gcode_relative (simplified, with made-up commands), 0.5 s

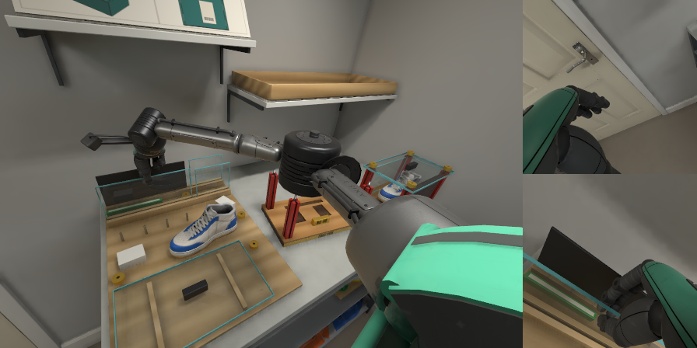R 704 -183 127, 2 1 -100, 99 -17 2, 0, tips 15 39 124, 23 54 125, 7 54 125, -10 40 62, -21 40 56. L 445 286 371, 0 1 -100, -100 0 0, 96, tips 15 12 123, 21 -106 124, 4 -106 125, -13 -107 122, -28 -104 102. Base. Head -42 26. Camera 129 -61 491, 61 -60 -52, -66 -75 9

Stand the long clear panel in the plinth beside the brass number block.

T1 G91 G1 X-30.4 Y-2.6 Z52.5 A-0.7 B0.0 C-2.3 S0.0
T1 M100 (index) -0.2 -1.3 -0.7
T1 M100 (middle) -0.5 -1.2 0.1
T1 M100 (ring) 0.1 0.9 -4.0
T1 M100 (little) -0.7 0.7 -3.3
